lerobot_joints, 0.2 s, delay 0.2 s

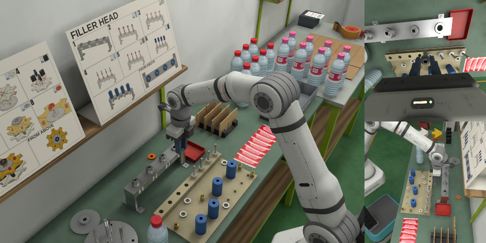R joints 60 30 93 0 57 -8, 338 -490 176, 0 0 -100, -79 -61 0, 24. Torso joints 523. Base. Camera 589 449 1084, -21 -75 -63, -96 27 -1
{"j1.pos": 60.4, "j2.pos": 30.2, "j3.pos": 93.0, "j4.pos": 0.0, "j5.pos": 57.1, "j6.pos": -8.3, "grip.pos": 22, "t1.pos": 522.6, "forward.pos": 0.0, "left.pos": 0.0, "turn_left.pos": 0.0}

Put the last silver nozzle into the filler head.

{"j1.pos": 63.8, "j2.pos": 38.9, "j3.pos": 73.6, "j4.pos": -0.1, "j5.pos": 67.5, "j6.pos": -11.6, "grip.pos": 0, "t1.pos": 522.6, "forward.pos": 0.0, "left.pos": 0.0, "turn_left.pos": 0.0}
